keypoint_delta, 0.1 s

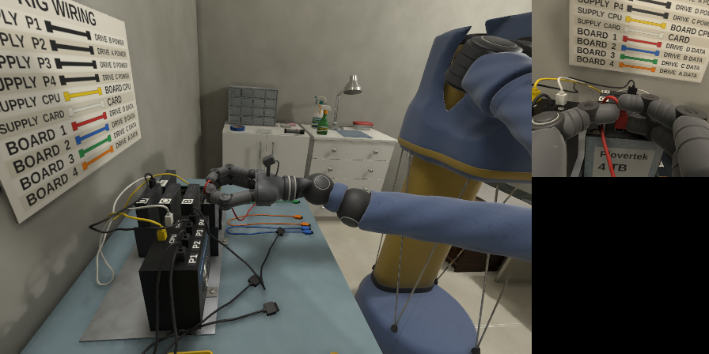R -120 254 496, -100 2 -4, -4 -8 100, 2, tips 0 -13 157, 15 6 159, -15 16 161. Base. Camera 1231, 3 41 91, 100 -7 0

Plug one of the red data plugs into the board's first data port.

R500503500500501504500502495t500511493i500492495m500487493 B500500500
